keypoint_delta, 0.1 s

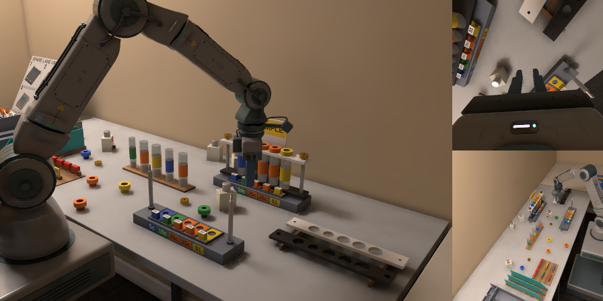R 68 444 1036, 0 100 1, 1 1 -100, 22. Base. Camera 582, 1 33 94, 100 -2 0

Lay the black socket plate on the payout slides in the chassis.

R544504461491499499508499501 B500500500
